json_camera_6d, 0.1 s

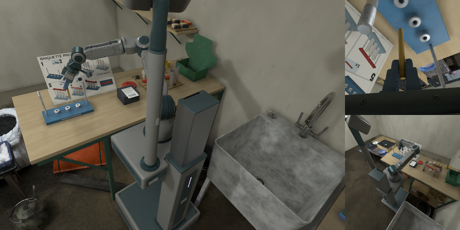R -621 -167 1162, -56 67 49, 12 65 -75, 9. Base. Camera 866, 11 -76 -65
{"arm": {"position": [-0.621, -0.167, 1.162], "rotation": [0.817, 0.364, 0.447, 0.121, 0.649, -0.751], "gripper": 0.009}, "base": [0.000, 0.000, 0.000]}

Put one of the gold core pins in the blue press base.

{"arm": {"position": [-0.654, -0.135, 1.132], "rotation": [0.803, 0.323, 0.500, 0.194, 0.653, -0.733], "gripper": 0.000}, "base": [0.000, 0.000, 0.000]}
